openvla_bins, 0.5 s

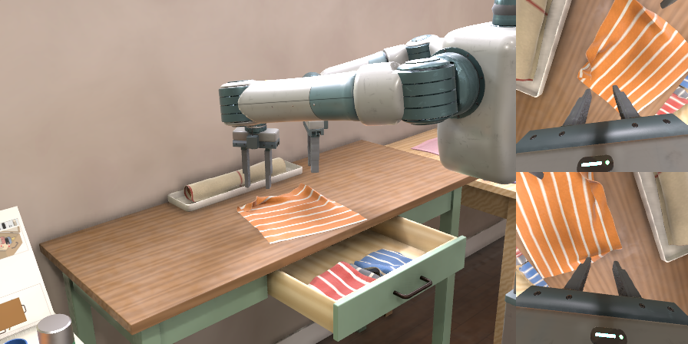R 176 -21 1945, 4 94 35, -6 -34 94, 52. L 0 34 1814, 4 94 35, 96 6 -26, 52. Base. Camera 1622, -4 -94 -34

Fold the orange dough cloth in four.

151 129 112 124 66 106 104 138 134 102 129 189 150 103 128 128 128
